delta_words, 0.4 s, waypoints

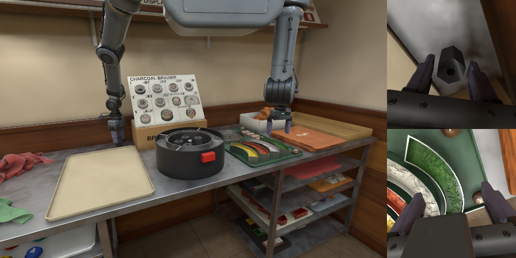R 452 346 1024, 0 100 0, 99 0 15, 94. L -446 404 1103, 0 100 0, 24 0 97, 54. Base. Camera 448, 0 30 95, 100 1 0

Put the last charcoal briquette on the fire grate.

R right 0 L right 0 tipaway 0 close 37 B500500500
